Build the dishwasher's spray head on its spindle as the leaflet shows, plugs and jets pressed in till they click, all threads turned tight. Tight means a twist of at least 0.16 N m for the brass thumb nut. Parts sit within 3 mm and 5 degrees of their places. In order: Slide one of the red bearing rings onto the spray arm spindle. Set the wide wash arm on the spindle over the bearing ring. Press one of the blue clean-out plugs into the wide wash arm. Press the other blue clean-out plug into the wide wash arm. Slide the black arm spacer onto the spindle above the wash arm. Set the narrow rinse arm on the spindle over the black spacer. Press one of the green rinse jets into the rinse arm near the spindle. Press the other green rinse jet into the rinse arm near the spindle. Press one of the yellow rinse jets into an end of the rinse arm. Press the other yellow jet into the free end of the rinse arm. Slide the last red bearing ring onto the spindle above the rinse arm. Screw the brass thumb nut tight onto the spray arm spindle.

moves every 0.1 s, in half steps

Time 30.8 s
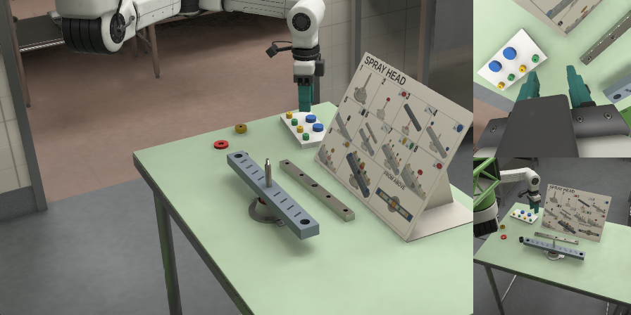C528 R532701685499600499483499402046e457632715

R536526595502466499500
R535536592501464497500
R530554576501466497500e517524488
R519574551502470499500
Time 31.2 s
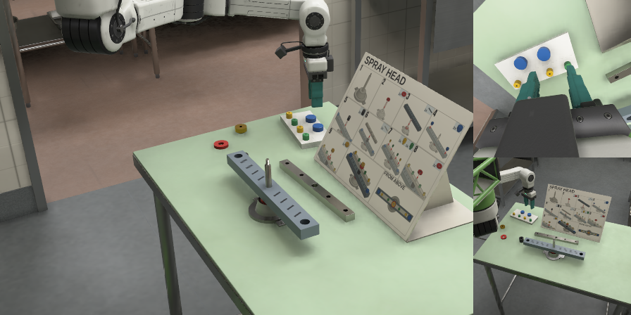C528 R539709704500600500508500400046e459637713

R510580524502480499500
R504570507
R502546499500498500500
R499522498
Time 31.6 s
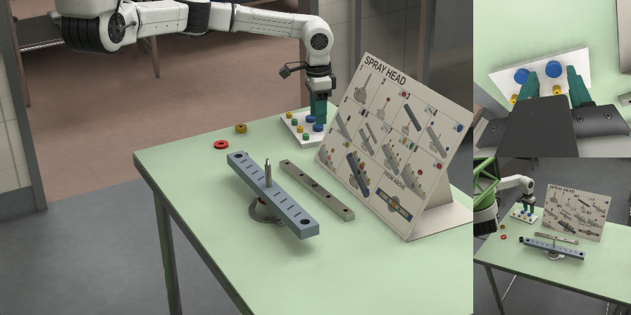C528 R541723707499600500517500401046e461645710

hold
hold
R500498500
hold
hold
R500498500
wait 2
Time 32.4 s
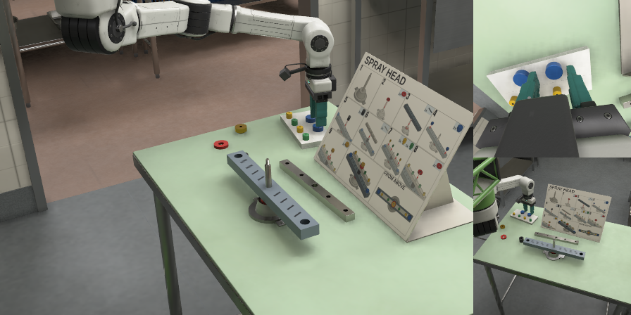C528 R541723707499600500517500402046e461645710

hold
R499510496
R498522494
R498526494
R497522499
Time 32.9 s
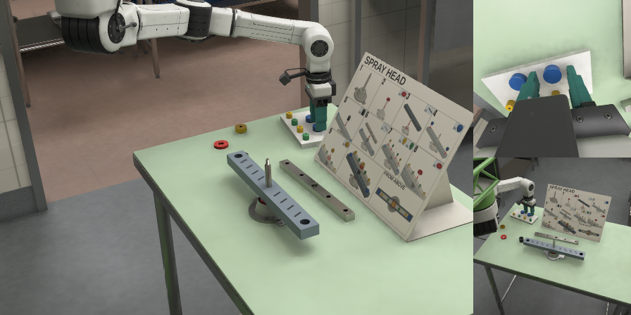C528 R541727707499600500517500402046e461647710

hold
R500504500
hold
R500498500499500498472
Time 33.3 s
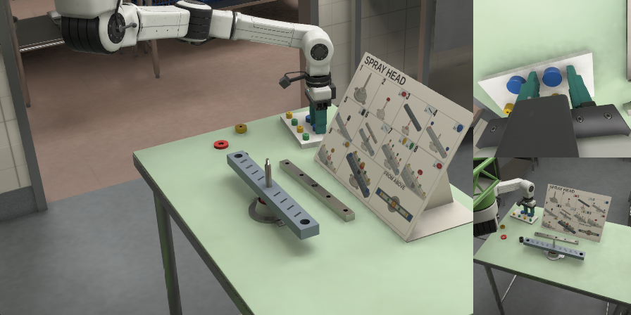C528 R540729707499600500517500402046e461648709

hold
hold
R500500500
hold
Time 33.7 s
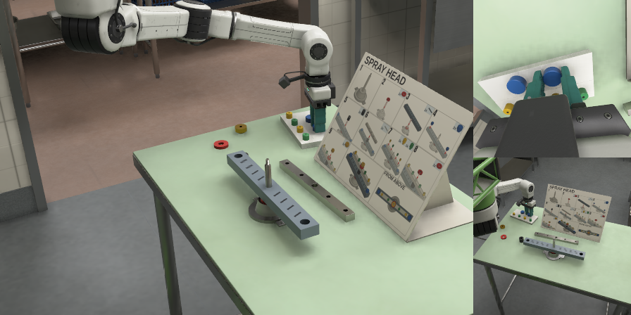C528 R540729707500600500517500402029e461648709

hold
hold
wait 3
R499468498e503476508
R497438491
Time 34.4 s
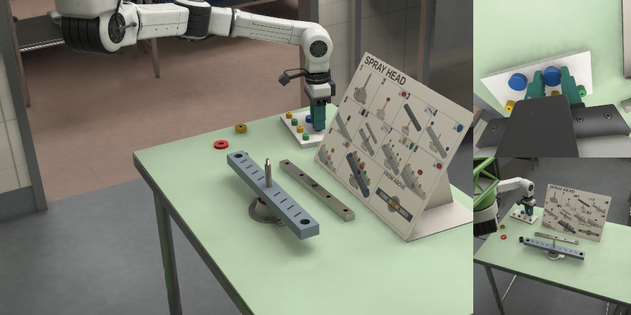C528 R540724706500600500517500402028e461647710

R490426463
R483436432501498502500
R479448412
R476462403e499478504
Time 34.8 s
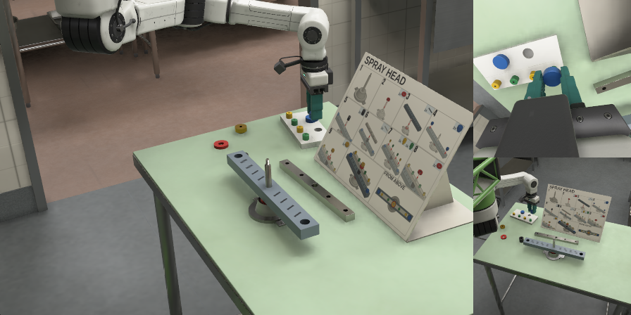C528 R537712692500600501518501402028e458639713

R475474399e504484501
R476480396498498501500e509490497
R476484396
R478486396
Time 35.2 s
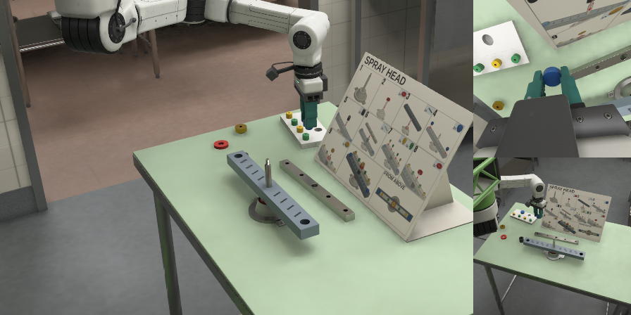C528 R531708670500600500519500402028e461637712

R479488393
R480488395500498500500e539498477
R482490396e547496470
R486490395e551500464
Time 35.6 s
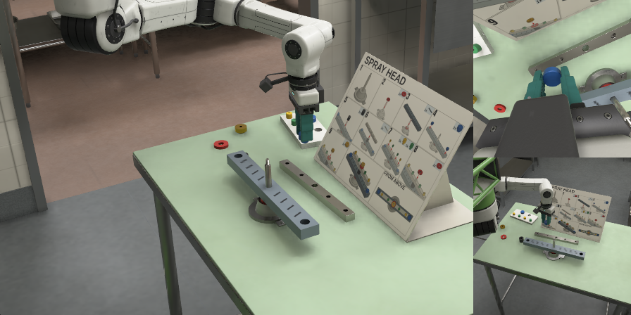C528 R527706648500600501520501402028e469637707

R488490394e554504459
R490488394498498501500e558504451
R492486393e558504447
R494484394e560500440
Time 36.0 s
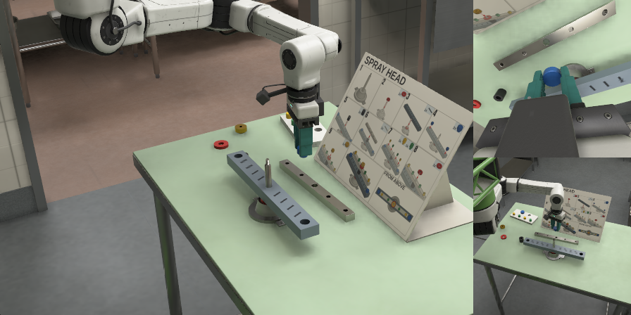C528 R526704629500600500521500402028e481638697

R494482394e559498436
R495478396500498500500e559494430
R495476396e556492427
R495476396e552490423
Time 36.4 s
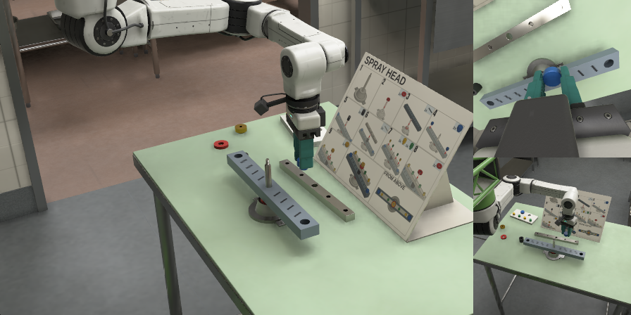C528 R524699604499600500522500402028e493636682

R494476394
R492480395
R494492399500498500500
R494506407
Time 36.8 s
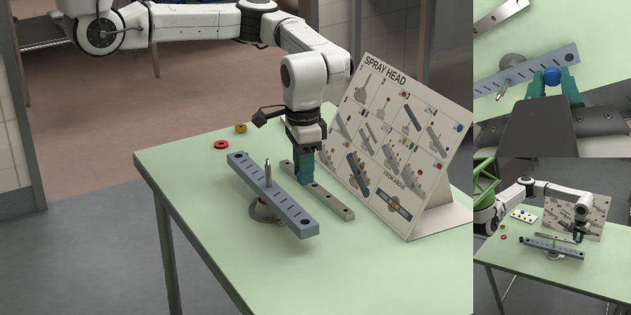C528 R523696584499600501523501403028e503636664

R494522432e518510441
R496534461497500499500e508514466
R499526484
hold
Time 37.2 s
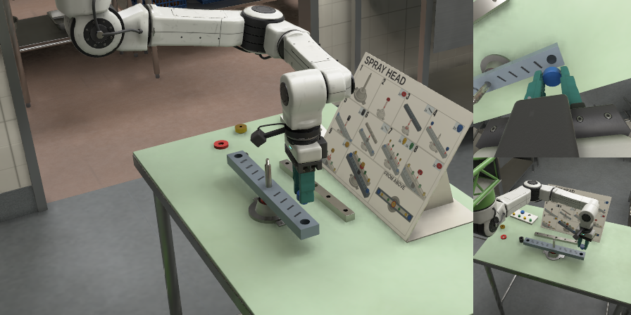C528 R522701574500600500523500403028e505638655

hold
hold
R502524499
R503546497
R501552497
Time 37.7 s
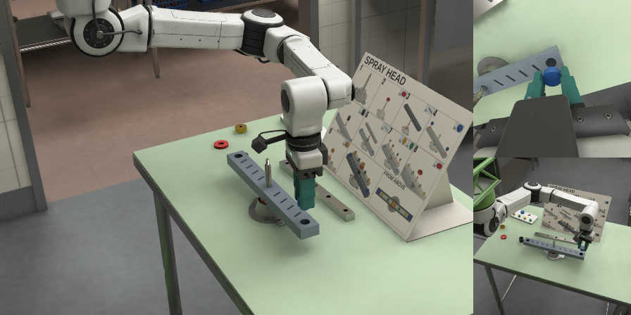C528 R522706574500600500523500403028e504641655

R499542498
R500536500
R500530500e499510496
R499518503
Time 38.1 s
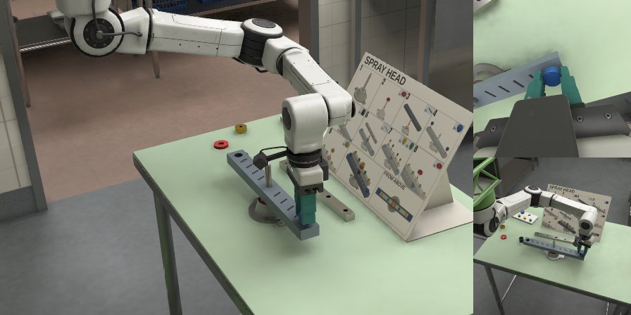C528 R523714574500600500523500403028e504646654

R497506505
R497502505
R497504505
R497506503
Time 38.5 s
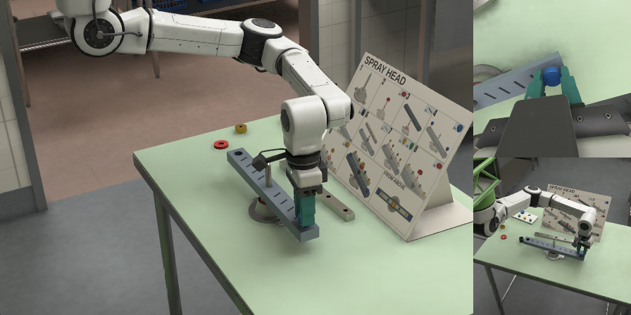C528 R522715574500600499523499403028e503646655

R499508503
hold
hold
hold
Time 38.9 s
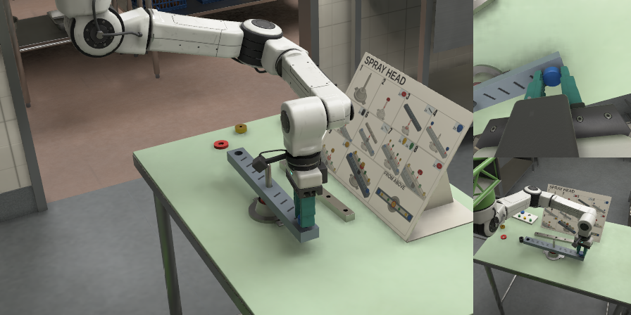C528 R522716574500600499523499403028e503646655

R499512503
R499520503
R499524503
R499526503
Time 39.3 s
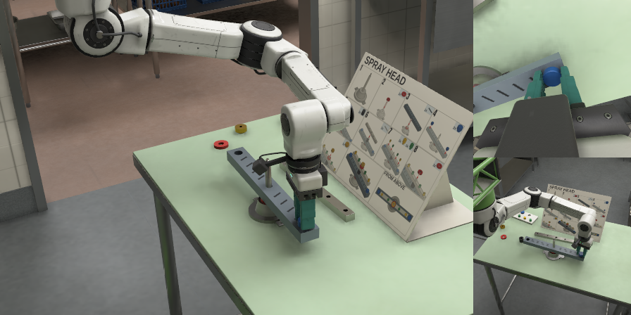C528 R522717574500600499523499403028e503647655

hold
R499516503
R499504503
R499490503
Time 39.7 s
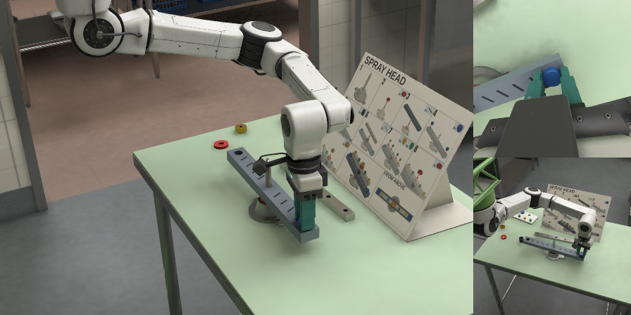C528 R522717574500600499523499403028e503647654

R499478503
R498472501
R500480500
hold
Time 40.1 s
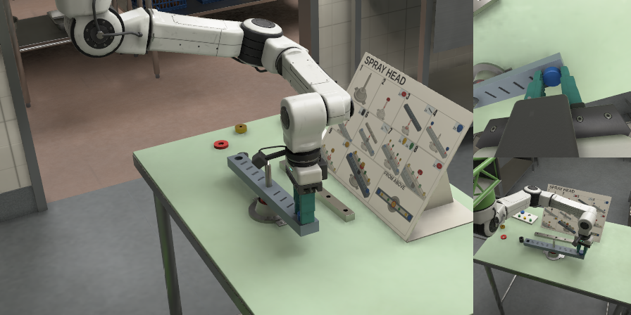C528 R522714575500600499523499403028e503646655

hold
R500504500
R501512502502498499515e501500496
R501512502e501498497
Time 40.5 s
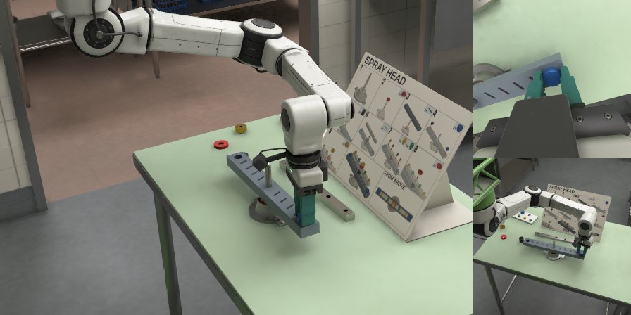C528 R522715575500600500524500403028e503646654

hold
R498502501
hold
hold
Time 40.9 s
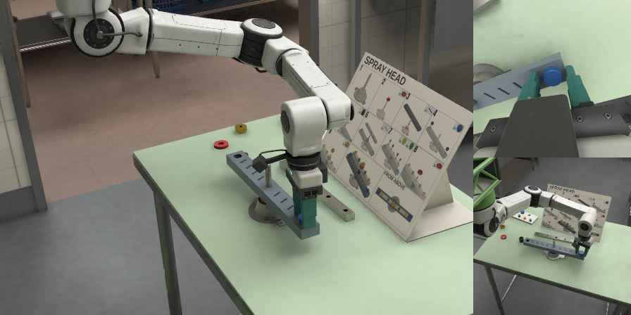C528 R522716575500600500524500403043e503646654

R500494500
R501468508
R503442522500498500503
R505440553
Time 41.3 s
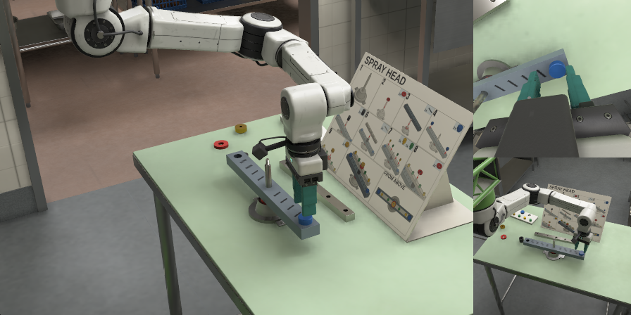C528 R523708578500600500525500403043e504643657

R507454584500496500500e479470577
R510470604e467476591
R509484609501496502500e459486592
R509492609501496502500e453494587
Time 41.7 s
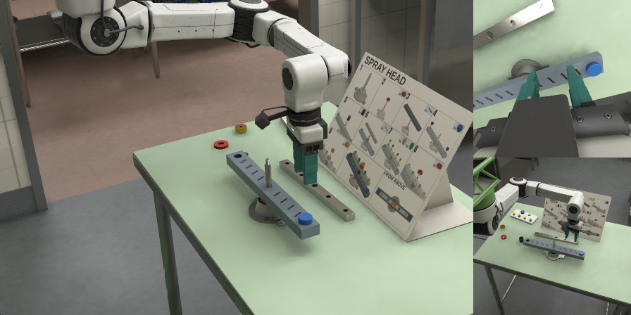C528 R525702600500600500527500404046e497638675

R510496611500496500500e449494582
R510500611500496500500e446490579
R510502611501496502500
R510500611500496500500
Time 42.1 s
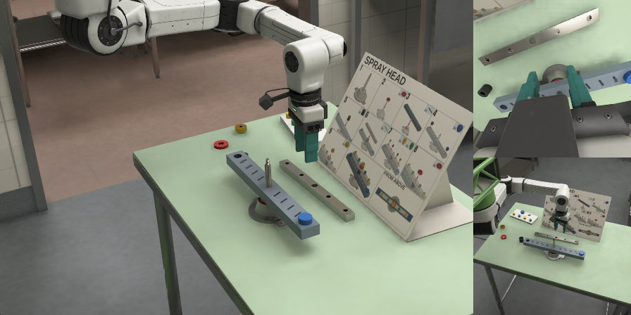C528 R527702623500600500530500405046e486637692

R510500611502496499500
R510502611502496499500e443490555
R512502610500496500500e441490551
R510500611500496500500e445492544
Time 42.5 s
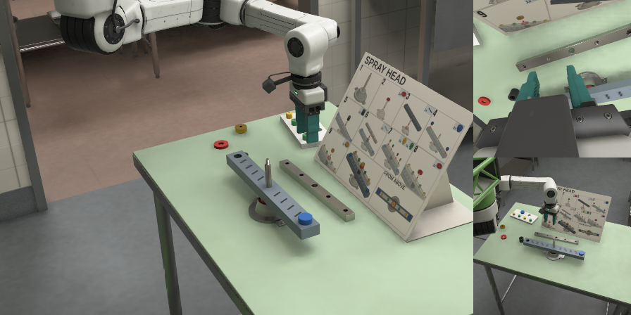C528 R529703647500600500533500406046e473636704

R509502609500496500500e446496539
R510502611500496500500e450494534
R510502611500496500500
R510500611502496499500
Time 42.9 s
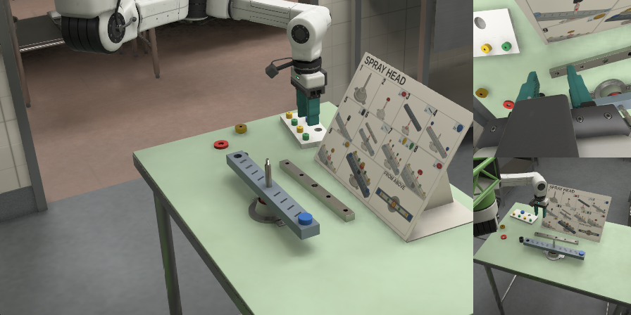C528 R532703670500600499535499406046e462635712

R510502611502496499500
R510502611500496500500e470494516
R509504609500496500500
R511504608502496499500
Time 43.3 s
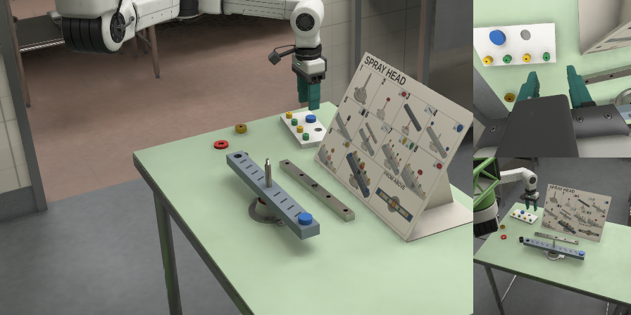C528 R534704694500600499538500408046e455635715

R512510610502496499500
R511518608502494499500
R509528602e503510497
R506550582500496500500e512518492
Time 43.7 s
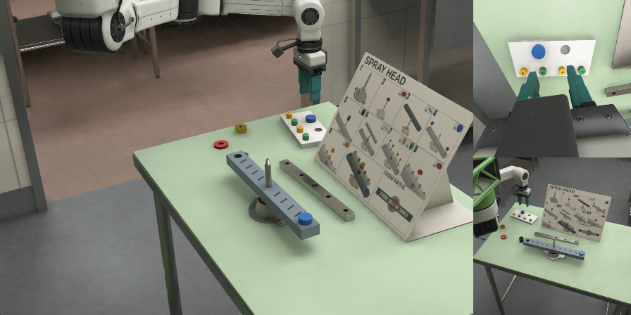C528 R536708716500600500541500409046e454637716

R505570559
R503574528502498499500
R503560508
R501534497
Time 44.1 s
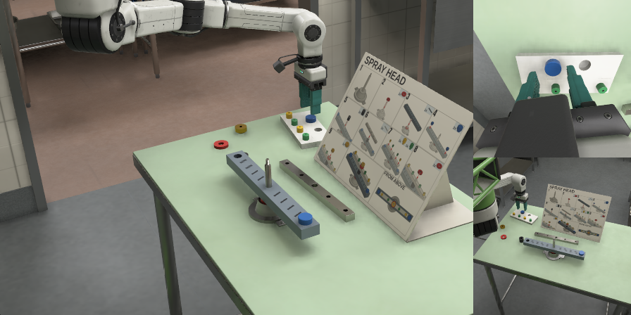C528 R537722722500600500542500409046e457644713

R499512498
hold
hold
hold
hold
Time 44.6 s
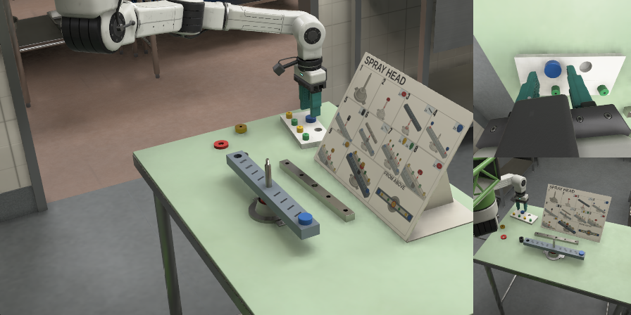C528 R536723721500600500542500409046e457645713

R502514499
R502526499
R501530497
R499522498
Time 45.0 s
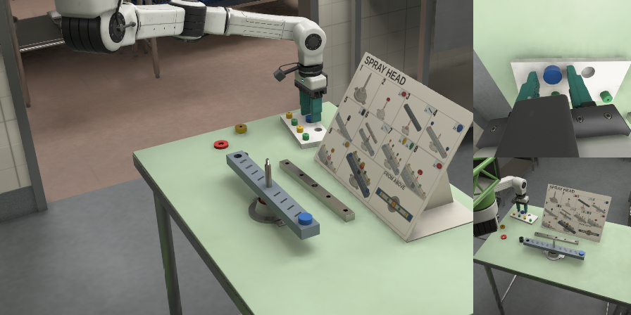C528 R537728721500600500542500409046e458647711

R499512498
hold
hold
R500500500500500500472
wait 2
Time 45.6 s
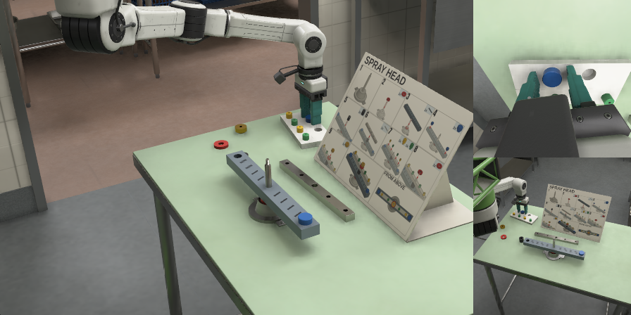C528 R537729721500600500542500409041e458648711

R500498500
hold
hold
hold
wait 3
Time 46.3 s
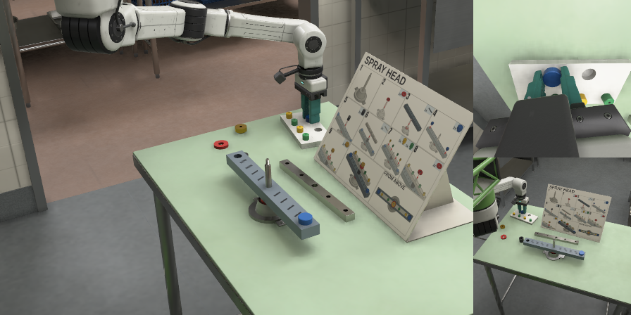C528 R537729721500600500542500409028e458648711

R499468498
R496436493e485462518
R481418475e469450527
R465422453e457456529
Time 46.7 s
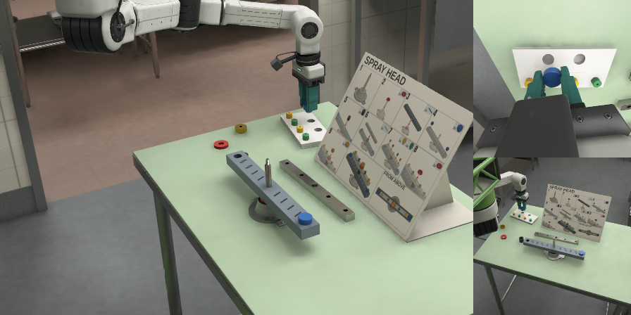C528 R534716718500600501542501409028e455642714

R453436434e450466527
R446452421e451474523
R442464414e458480518
R440468415
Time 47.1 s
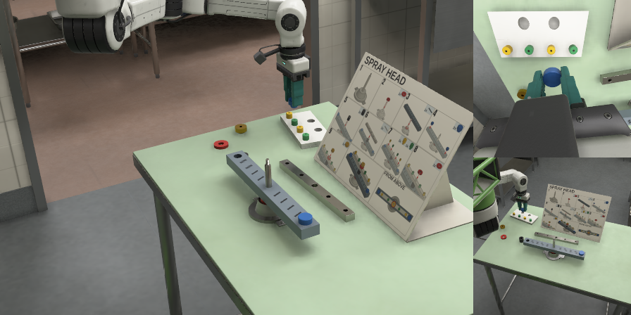C528 R523706701500600501542501409028e444636720

R439472413
R439472413
R439472411
R439472413
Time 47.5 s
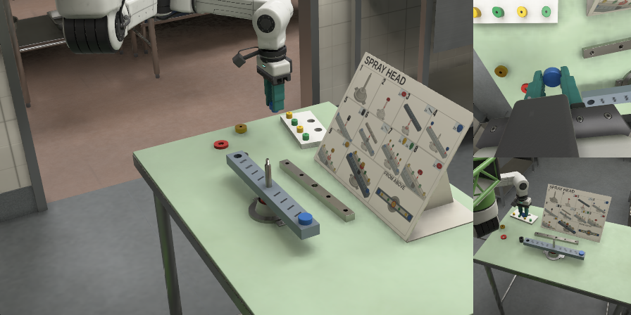C528 R510700683500600501542501409028e438634722

R439472413
R439474413
R439476411
R440480410
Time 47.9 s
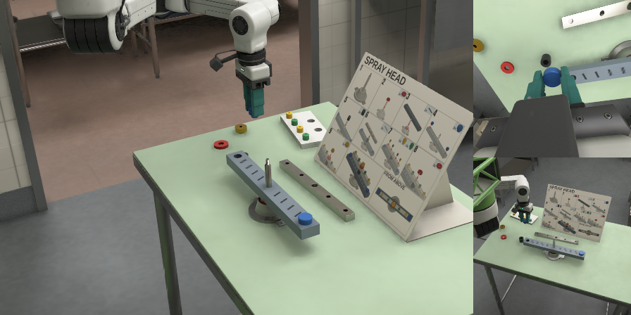C528 R497695665500600501542501409028e437633722

R441494412
R446512421
R463530445
R480540471e510524492
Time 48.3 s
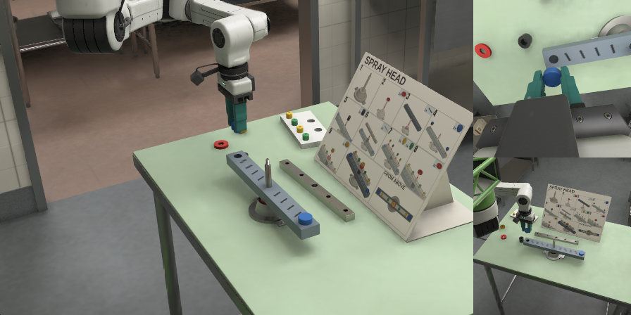C528 R487699651500600500542501409028e442637720

R492530488
hold
hold
hold
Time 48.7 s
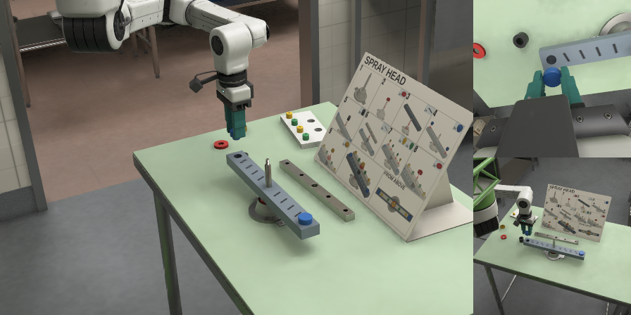C528 R487701650500600500542500409028e442639720

R497524505
R497548509
R498552507
R499542503
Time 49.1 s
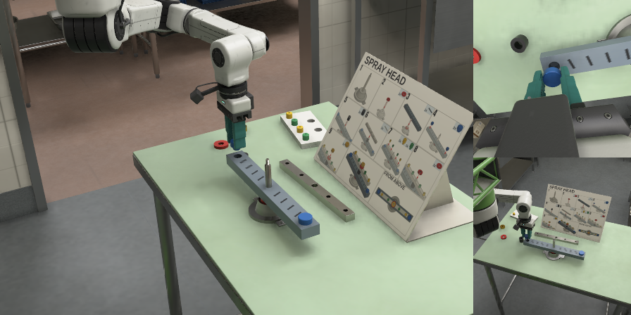C528 R486710652500600500542500409028e440644719

R498536501
R500530500
R501518496
R503506495
